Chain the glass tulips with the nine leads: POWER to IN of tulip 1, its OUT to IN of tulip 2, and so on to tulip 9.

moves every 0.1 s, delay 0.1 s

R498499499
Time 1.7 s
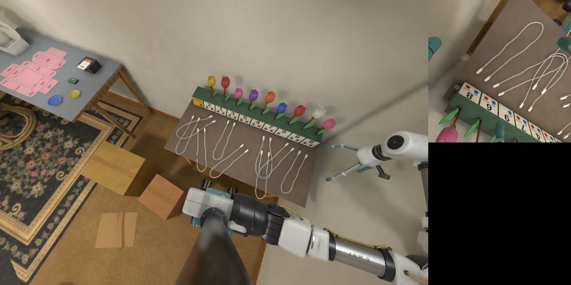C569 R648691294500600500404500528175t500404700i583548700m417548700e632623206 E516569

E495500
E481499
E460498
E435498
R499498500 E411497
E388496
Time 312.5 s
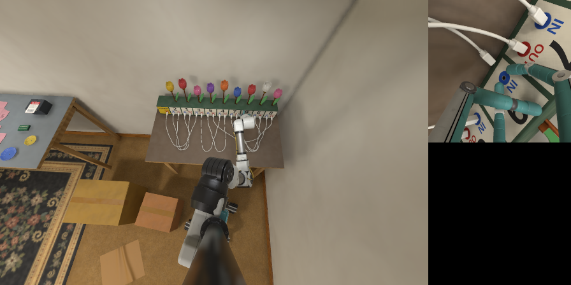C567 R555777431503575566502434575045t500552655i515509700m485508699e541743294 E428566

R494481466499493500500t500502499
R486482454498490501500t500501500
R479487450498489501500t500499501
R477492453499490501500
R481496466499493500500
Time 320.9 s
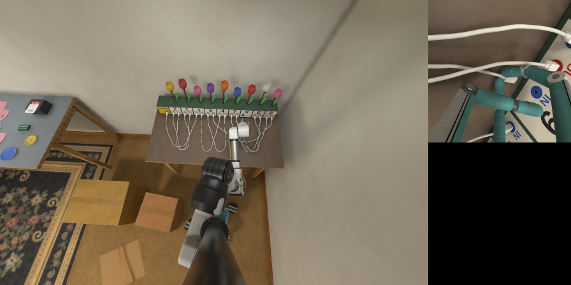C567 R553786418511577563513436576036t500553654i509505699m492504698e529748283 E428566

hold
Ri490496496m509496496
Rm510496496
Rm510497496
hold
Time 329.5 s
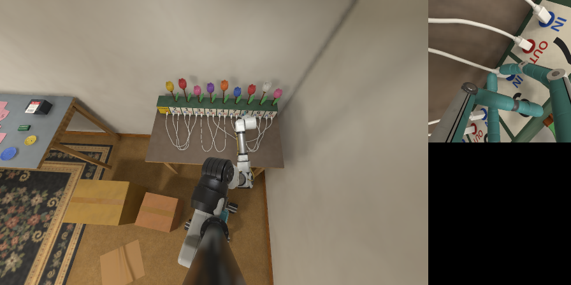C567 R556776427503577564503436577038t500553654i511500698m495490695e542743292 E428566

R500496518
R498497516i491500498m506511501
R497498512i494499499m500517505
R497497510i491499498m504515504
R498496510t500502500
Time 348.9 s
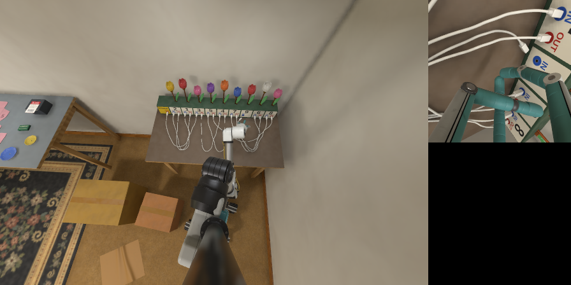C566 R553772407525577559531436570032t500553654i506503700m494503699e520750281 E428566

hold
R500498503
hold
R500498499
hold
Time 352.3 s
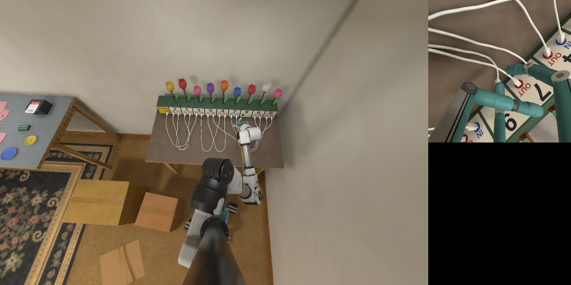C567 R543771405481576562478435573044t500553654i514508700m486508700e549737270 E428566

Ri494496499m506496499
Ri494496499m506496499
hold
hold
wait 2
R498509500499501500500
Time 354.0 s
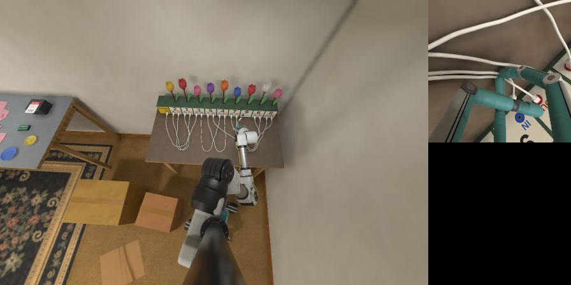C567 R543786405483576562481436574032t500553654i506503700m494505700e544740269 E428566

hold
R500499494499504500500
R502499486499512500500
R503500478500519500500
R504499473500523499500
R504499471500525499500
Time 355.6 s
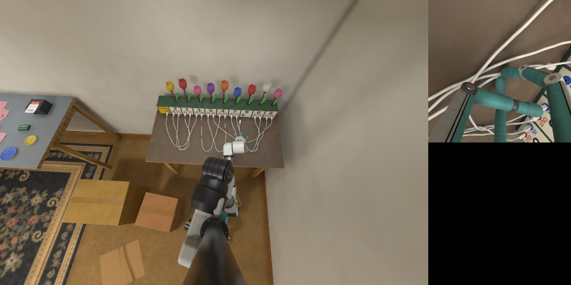C566 R550786388520577561523436573033t500553654i507504700m494505700e519745255 E428566

Ri495496498
R499498499i495496498
R499490499i495496498
R500477498i495496498
R500464502i499499500
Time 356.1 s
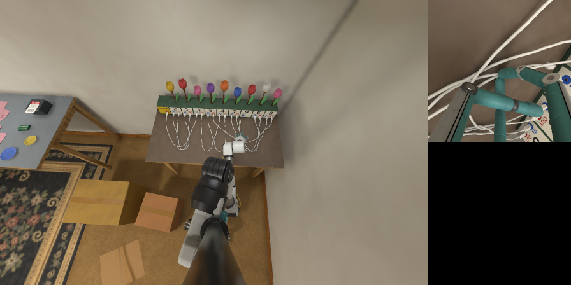C566 R550785387520577561523436573030t500553654i504501698m493504700e519745254 E428566

R501456510i502502501
R503463527i502503501
R506476546
R507490554
R507496553
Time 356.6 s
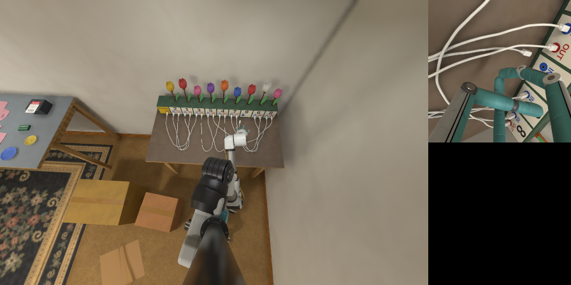C566 R551772397520577561523436573031t500553654i505503699m493503700e525747265 E428566

R505498538i500501500
hold
R500498507
hold
hold
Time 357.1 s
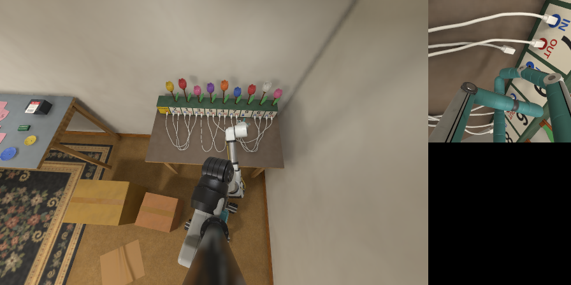C567 R553772408520577561523436573032t500553654i505503699m493503700e528748279 E428566

hold
Ri504502499m496503499
hold
Ri505503500m496503500
Ri507504501m494504501
hold
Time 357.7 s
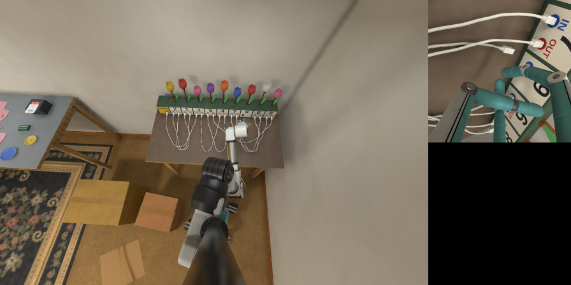C567 R553772409520577561523436573038t500553654i509505698m490506699e528748279 E428566

Rm496502500
hold
hold
hold
R498498504500493500500
R497498510500486500500
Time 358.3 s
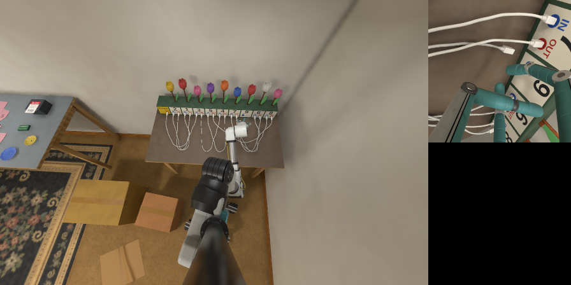C567 R553772409519577561523436573046t500553654i515509699m485509699e528748279 E428566

R498498514500480500500
R498498516501477500500
R498499516501476501500
R497498516501477501500
R498498512500483501500
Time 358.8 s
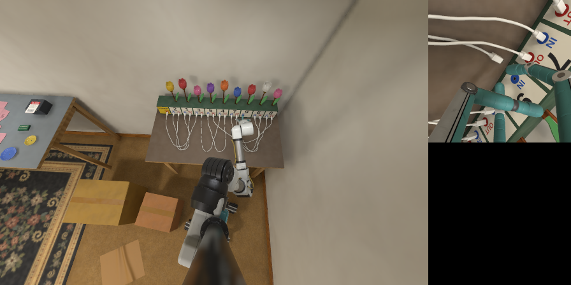C567 R550772415502577564502436577046t500553654i515509699m485509699e540744280 E428566

hold
hold
hold
hold
R498509499
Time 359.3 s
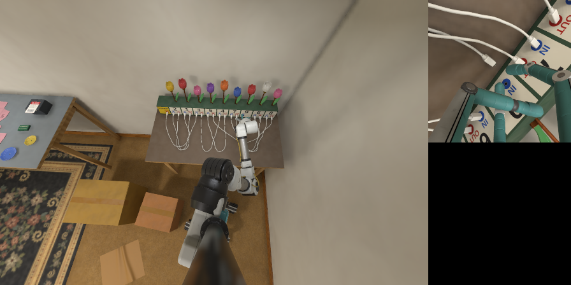C567 R549772417494577564494436576046t500553654i515509699m485509699e547740282 E428566

R498519499500500499500
R498529499
R498532499501500499500
R499531499
R498527499
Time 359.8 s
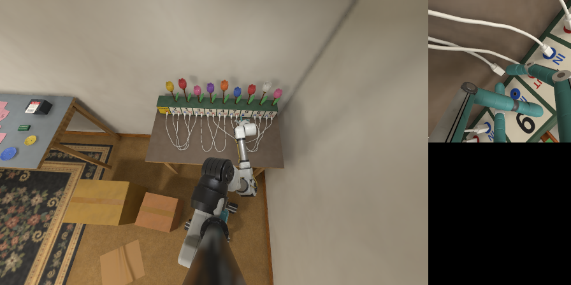C567 R549781417494577564493436576046t500553654i515509699m485509699e545741281 E428566

R499517499
R499509499
hold
R499500499
hold
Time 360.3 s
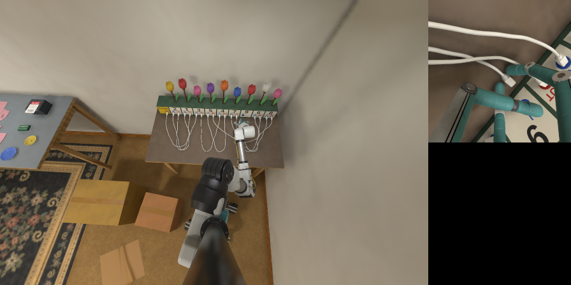C567 R549787417494576564493435576046t500553654i515509699m485509699e543742279 E428566

hold
R499499501
R500499502
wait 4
Ri492496498m508496498
hold
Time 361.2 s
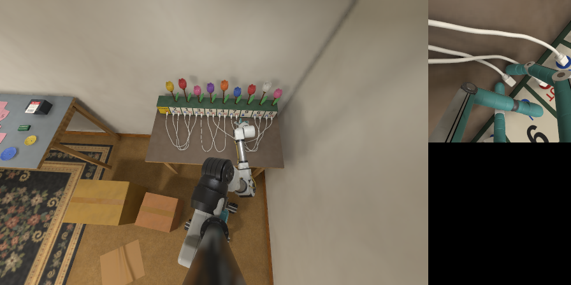C567 R549787418494576564493435576046t500553654i515508699m485509699e543742280 E428566

Ri493496498m507496498
Ri493496499m506496499
Ri494496499m506496499
Ri494496499m507496499
Ri492495497m509496497
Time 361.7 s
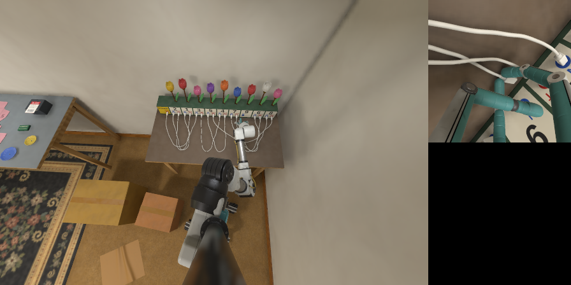C567 R549786418494576565493435576035t500553654i508504698m491504698e543742280 E428566

Ri491495496m510496496
Ri490496496m510497496
R499500499i490497496m511497496
hold
hold
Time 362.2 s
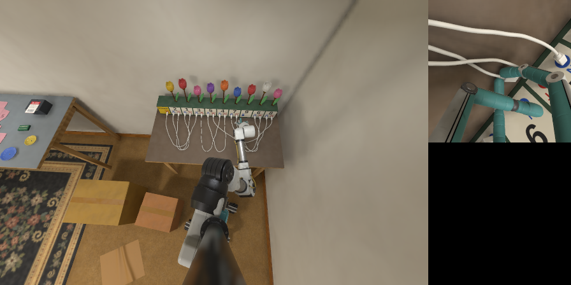C567 R549786418494576565493435576034t500553654i507503698m492504698e543742280 E428566

R499489499499502500500
R498478498499504500500
R498464498500507500500
R500459497500508500500
R510468501500509500500
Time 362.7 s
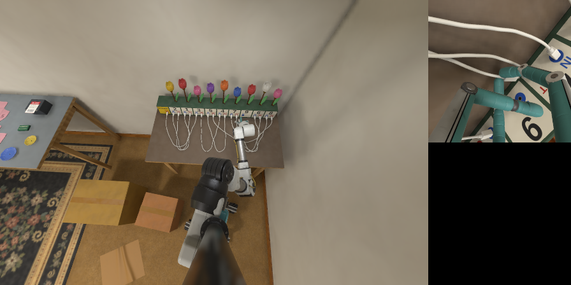C567 R549781418497577564496436577033t500553654i507502697m493503698e543742281 E428566

R519485505499508500500
R519503512
R513514515500503500500
R505513512
hold
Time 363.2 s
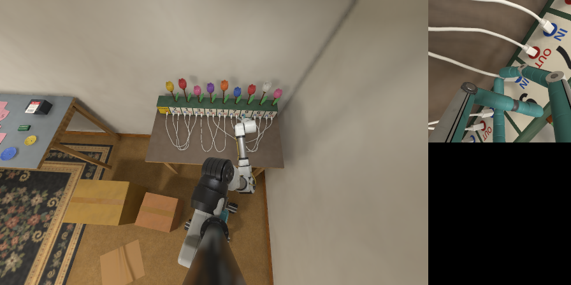C567 R555776421502577564503436577033t500553654i507502697m493503698e543742285 E428566

hold
R499500500
hold
hold
R501499500m513495495
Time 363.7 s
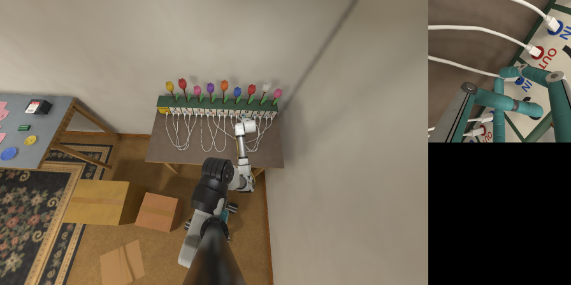C567 R556779422503577564504436577033t500553654i507502697m493503698e543742286 E428566

R502499501m519493493
R503499501i490498496m523492491
R501499502m525493489
R500499502m526494487
R500499503m526496488
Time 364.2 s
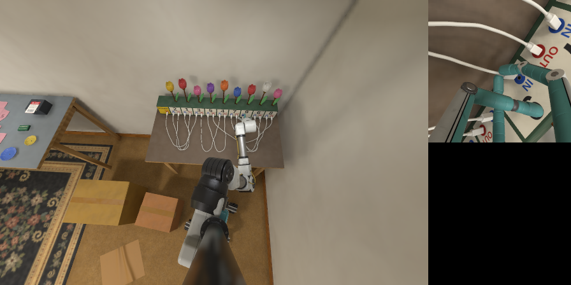C567 R557779423503577564504436577031t500553654i510499697m497500697e543742287 E428566

R499499503
R499498503
R497497503m493499502
R496496503
Rm494499502
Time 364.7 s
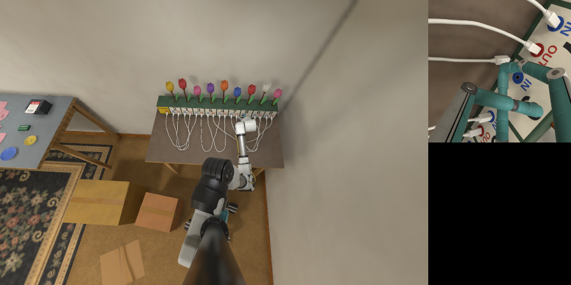C567 R557779424503577564504436577035t500553654i512499698m506501694e543742288 E428566

hold
hold
Ri512510504m490507502
hold
hold
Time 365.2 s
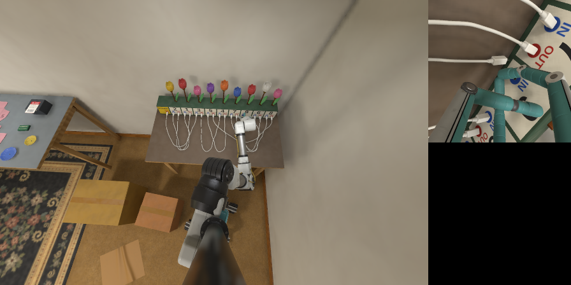C567 R556778425503577564504436577036t500553654i508504697m491505699e543742289 E428566

Ri504502501
hold
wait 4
R501491496500492500500
R502483494500484500500
R502479495501477500500
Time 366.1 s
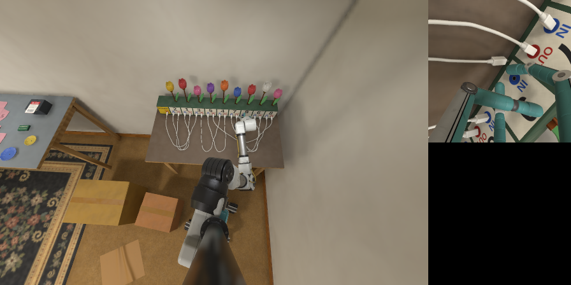C567 R556777424500577564501436577046t500553654i515509699m485509700e544742289 E428566

R500481497501476500500
R498486499501482500500
R497491500500490500500
R497496499
hold
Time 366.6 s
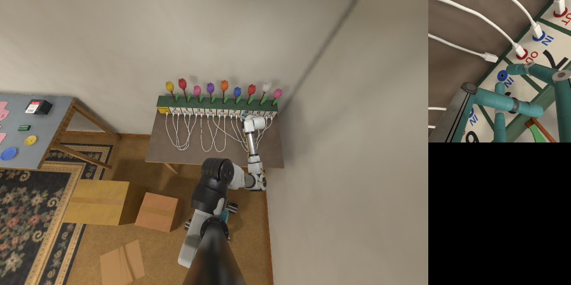C567 R555772424485576563482435574046t500553654i515509699m485509700e557733287 E428566

hold
hold
R499509499
R499519499
R499529499
R499533499
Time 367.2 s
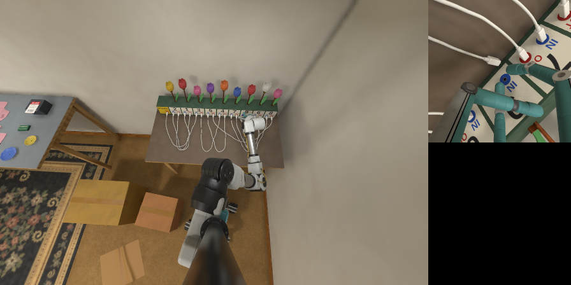C567 R555775424484577562482436574046t500553654i515509699m485509700e557733287 E428566

R499531499
R498527499
R498517500
hold
hold
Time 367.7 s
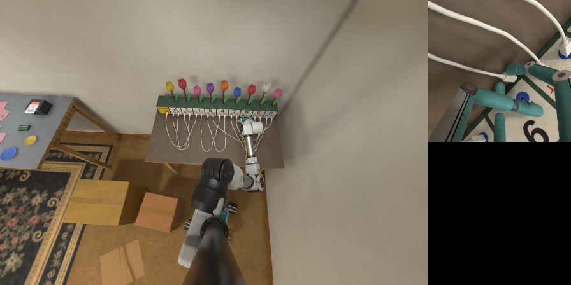C567 R555786424484577562482436574046t500553654i515509699m485509700e554736286 E428566

R499499499
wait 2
Ri492496498m508495498
hold
Ri493496498m508495498
Ri494496499m507495498
Ri494496498m508495497
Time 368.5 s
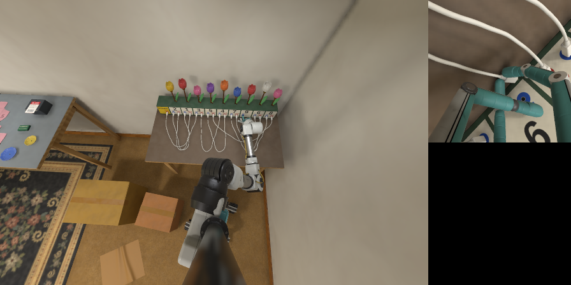C567 R555787424485576563482436574037t500553654i509505698m491506698e554736286 E428566

Ri493497499m508494497
R499500499i492497497m509495496
Ri491497497
Ri489498496m510497496
Rm511497496
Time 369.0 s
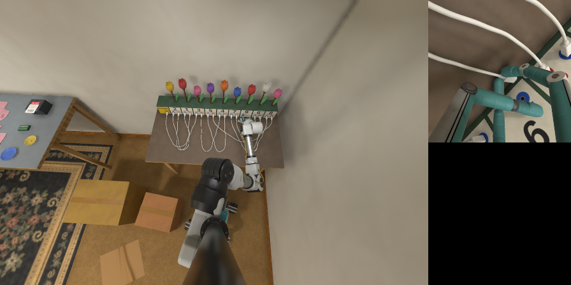C567 R555786424484576563482435574035t500553654i509504698m492504698e554736287 E428566

Ri488499496
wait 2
R497492492499507500500
R495483485499515500500
R494475480500521500500e467520487
R495473481500523499500
R499481495500518499500
R502489511500512500500
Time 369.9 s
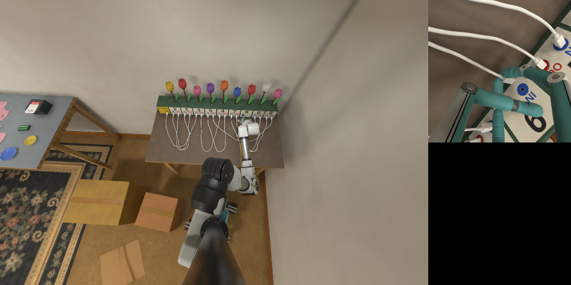C567 R554781419496577564496436577035t500553654i508505698m491502698e546741282 E428566

R502496516500506500500
hold
hold
R499499500
hold
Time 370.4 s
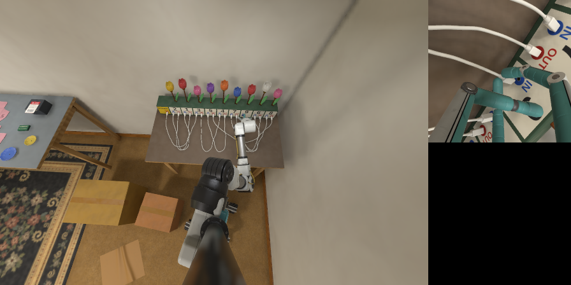C567 R556778422503577564504436577035t500553654i508505698m491502698e542743287 E428566

hold
R500499499502496500500
R501499499503491500500
R502498498504488500500
R503498498504487499500
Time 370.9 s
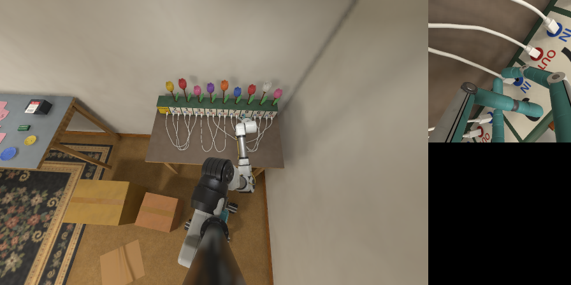C567 R556779422500576565500435576035t500553654i508505698m491502698e543742286 E428566

R501498499503490500500
hold
hold
hold
hold
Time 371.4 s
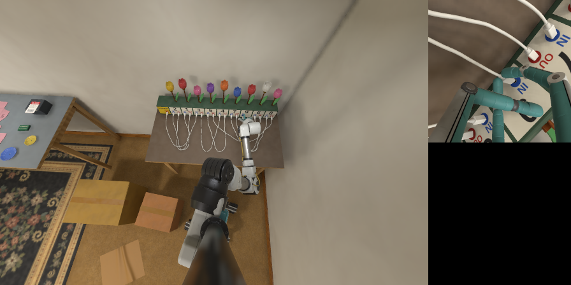C567 R556778423493574567492432573035t500553654i508505698m491502698e549739283 E428566

R499499500
R499499501
R499499502
R499499502
R499499503
R499499504
R499498505
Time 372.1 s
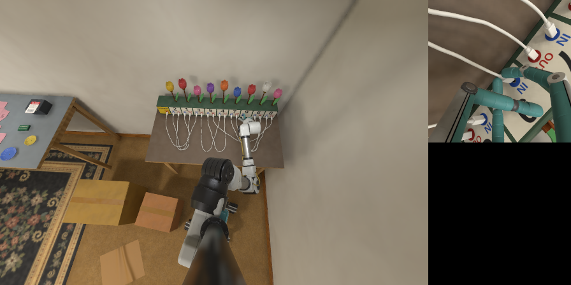C567 R556778423493574567492432573035t500553654i507505698m491501698e549739284 E428566

R499498505
R499498504m509502498
Ri488500497m507503499
Rm506503499
Rm506504499
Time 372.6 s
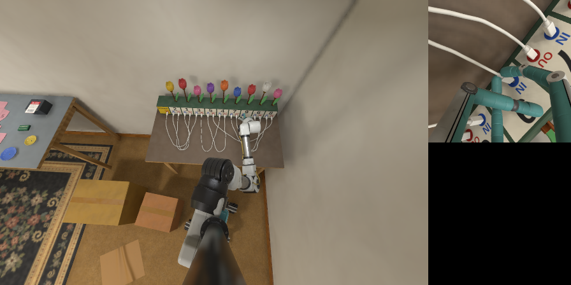C566 R556778425493574567492433573033t500553654i508503698m494498696e549739286 E428566

Ri489501497
Rm506504499
hold
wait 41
R500496503
R500495504
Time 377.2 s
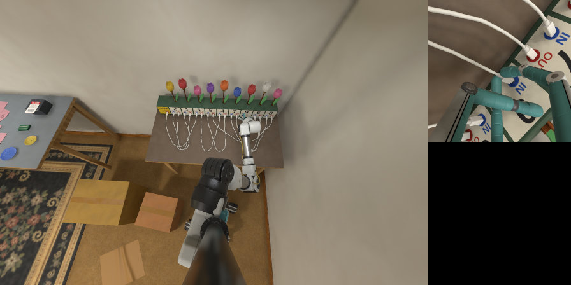C566 R556778425493574567492433574033t500553654i508503698m493498697e549739287 E428566

R500494506
R499495507
R499496507
hold
hold
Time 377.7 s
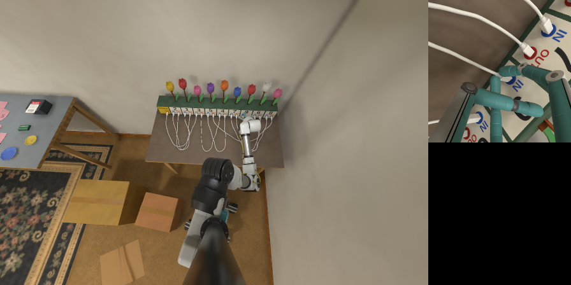C566 R556777427493574567492433574033t500553654i508501697m494496696e550739288 E428566

hold
R500499507
R500499511
R500499513
R499498515
Ri488507499m504510502
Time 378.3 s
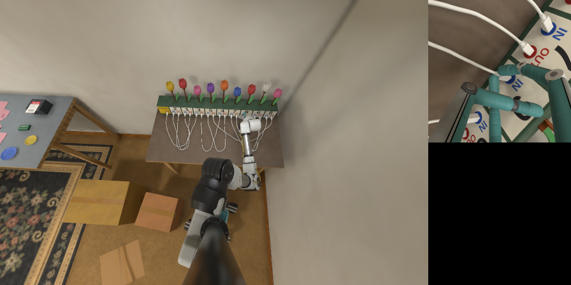C566 R557777429493574567492433574035t500553654i509498697m494493695e550738291 E428566

Ri488507499m505511502
hold
hold
R498498512
R498497515
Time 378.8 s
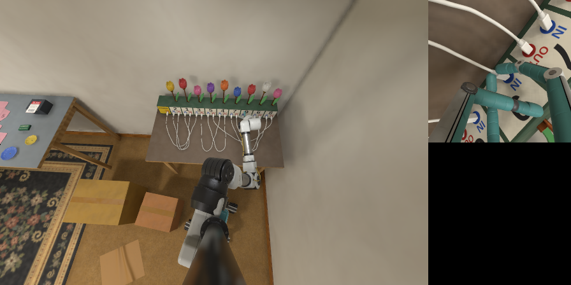C566 R557777430493575566492433574038t500553654i509494696m495489694e551738293 E428566

R498496515
hold
R499498511
hold
hold
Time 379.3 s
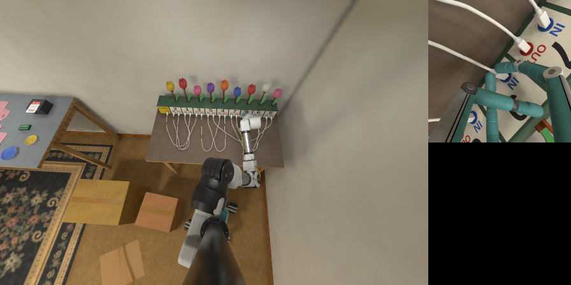C566 R557777432493575566492434574040t500553654i510493696m496487693e551738295 E428566

R498500503
R498502495
R498503488
R498503485
R498502487
Ri488499496m507503498
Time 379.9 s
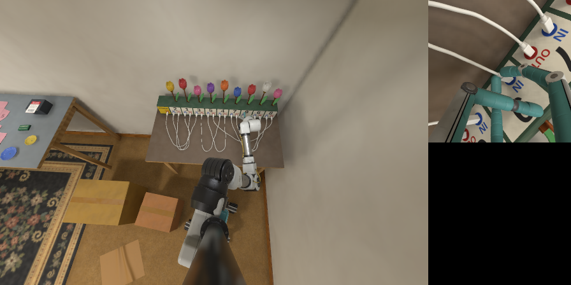C566 R556778427493574567492433574033t500553654i508504699m493499697e550738289 E428566

Ri489495496m509497497
Ri491493496m511494496
Rm511493495
Ri491496496
Ri509505500m489507500
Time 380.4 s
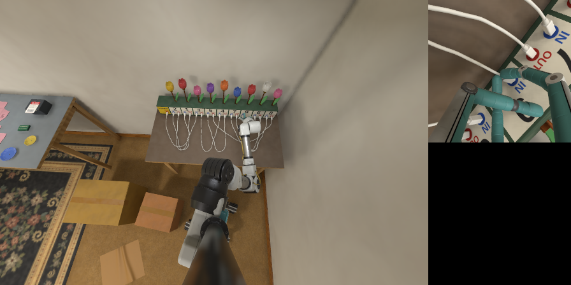C567 R556778425493574567492432573031t500553654i505504698m495498697e549739285 E428566

Ri513507500m488509500
Ri514506500m488510500
Ri508503501m493506502
Ri500499501m499503502
Ri497498501m502501502
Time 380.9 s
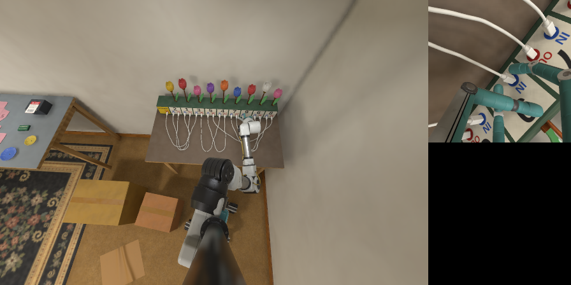C567 R556778424493574567492433573051t500553654i519511698m482509698e549739285 E428566

Rm503500501
hold
Ri499500501
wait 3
R499487495499501499500
R498475489499502499500
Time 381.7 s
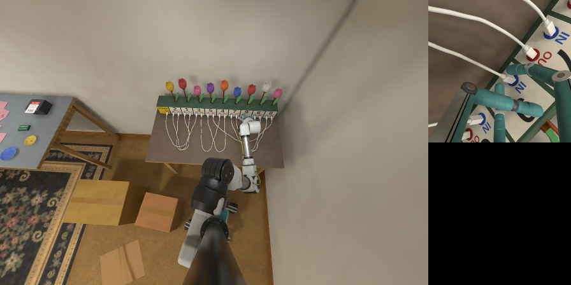C567 R556778424493574567492432573046t500553654i515509700m484509699e549739285 E428566

R497464476499504500500e501499489
R496460462499506500500e499500479
R495458452498506500500e498499471
R495458447498506500500
R495458445498506500500
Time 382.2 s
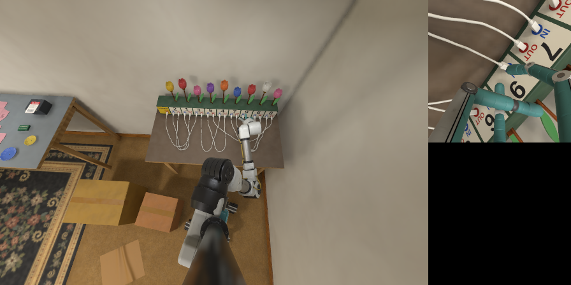C567 R555764412497575566496434575046t500553654i515509700m484509699e549738278 E428566

R495460446498507500500
R495464452498506500500
R496470460498505500500
R497481474
hold
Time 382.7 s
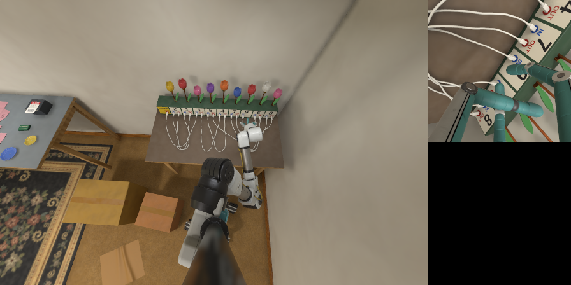C566 R554750393503577564503436576046t500553654i515509700m484509699e549736265 E428566

hold
hold
hold
hold
hold
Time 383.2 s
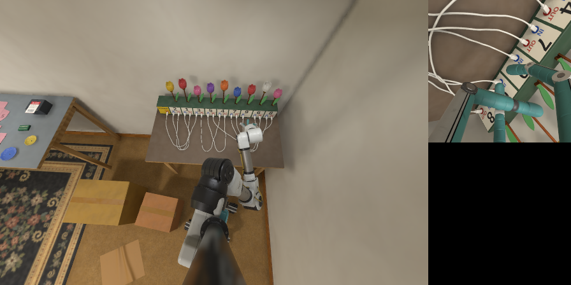C566 R554749391503577564503436577046t500553654i515509700m484509699e549736264 E428566

hold
hold
hold
hold
